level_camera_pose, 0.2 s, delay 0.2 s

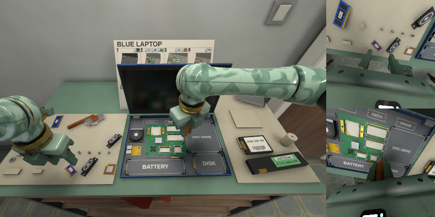R 78 411 273, 1 100 -1, 89 0 46, 16. L -300 426 177, 0 100 0, 100 0 -4, 47. Base. Head -1 47. Camera 508, 0 73 68, 100 0 0
R519603318501600499589500546016 L425607294500600500600500496047 B500500500 E500500

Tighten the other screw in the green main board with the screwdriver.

R520603319501600499596500529013 E499500
